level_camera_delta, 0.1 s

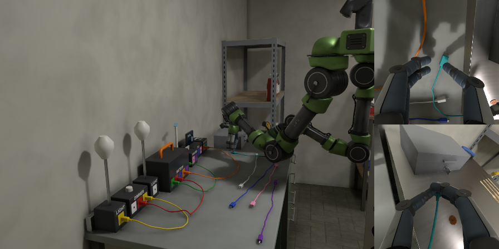R 401 467 1768, -44 44 79, 65 -45 61, 0, tips 0 -9 145, 12 -3 142, -12 15 147. L 237 485 1681, -7 100 5, 54 0 84, 23, tips 0 21 146, 12 -19 147, -12 -19 147. Base. Camera 526, -1 20 98, 100 4 0

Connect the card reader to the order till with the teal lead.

R500503502500500500500t500513494i500498499m500478490 L500500500500500500501t500500500i500500500m500500500
